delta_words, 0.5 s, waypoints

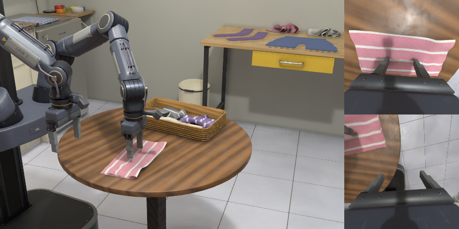R -335 601 1206, 1 100 0, -43 0 -90, 101. L -131 698 1331, 0 100 0, -36 0 -93, 68. Camera 731, 0 39 92, 100 0 0

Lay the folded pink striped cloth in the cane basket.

R left 30 up 22 near 10 cw 2 open 9 L down 21 near 1 tipaway 0
